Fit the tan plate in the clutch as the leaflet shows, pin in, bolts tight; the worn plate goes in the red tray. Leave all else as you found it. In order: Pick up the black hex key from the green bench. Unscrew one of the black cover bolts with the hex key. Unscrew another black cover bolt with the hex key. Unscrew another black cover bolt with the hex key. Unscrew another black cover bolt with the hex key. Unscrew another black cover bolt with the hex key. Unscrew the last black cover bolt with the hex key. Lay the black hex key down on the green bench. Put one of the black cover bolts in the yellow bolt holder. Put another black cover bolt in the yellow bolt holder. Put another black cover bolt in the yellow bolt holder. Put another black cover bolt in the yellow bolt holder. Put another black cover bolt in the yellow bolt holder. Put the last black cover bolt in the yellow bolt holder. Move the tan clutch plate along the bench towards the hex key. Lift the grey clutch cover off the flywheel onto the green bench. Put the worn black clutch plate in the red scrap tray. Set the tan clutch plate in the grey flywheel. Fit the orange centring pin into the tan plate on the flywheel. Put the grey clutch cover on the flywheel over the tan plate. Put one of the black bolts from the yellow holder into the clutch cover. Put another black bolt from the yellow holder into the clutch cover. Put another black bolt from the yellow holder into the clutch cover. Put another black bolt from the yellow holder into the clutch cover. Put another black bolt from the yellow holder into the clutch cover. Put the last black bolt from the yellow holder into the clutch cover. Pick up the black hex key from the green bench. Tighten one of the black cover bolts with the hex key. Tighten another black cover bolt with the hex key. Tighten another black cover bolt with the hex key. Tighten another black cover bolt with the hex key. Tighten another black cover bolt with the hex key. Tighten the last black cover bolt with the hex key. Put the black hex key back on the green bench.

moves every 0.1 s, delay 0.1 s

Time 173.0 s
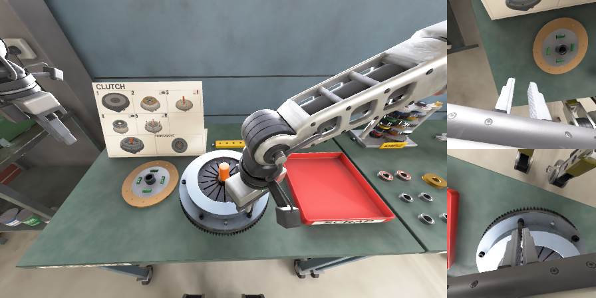C545 R516590288500600500406500467005e581505295 L395568324500600500594499465024e374533257 E500545

R505501499500559500500e502493496
R505501499500559500500e500491496
R504500498500558500500e500492496
R504500497500558500500e500493496
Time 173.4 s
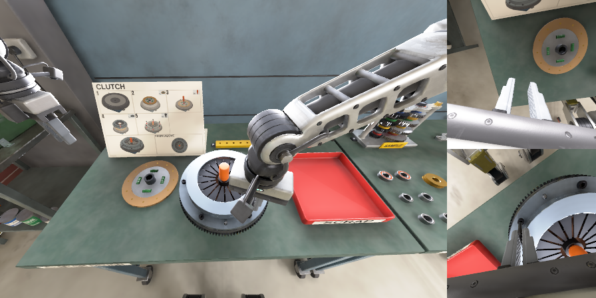C545 R518590288500600500414500552005e582502293 L395568324500600500594499465024e374533257 E500545

R503500496500559500500e499492496
R502500495500559499500
R501500495500558499500
R500500495500558500500
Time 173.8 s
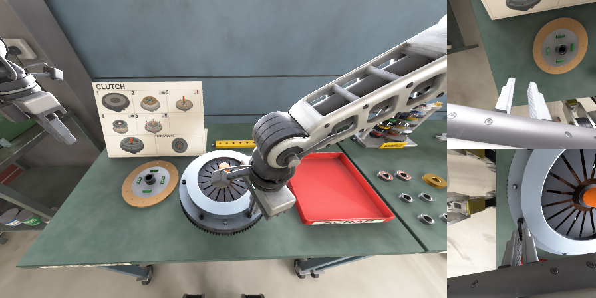C545 R519590286500600500486500599005e581499292 L395568324500600500594500465024e374533257 E500545

R499500495500558500500e493490497
R498501496500559500500e489488497
R497500496500559499500
R496500496500558499500
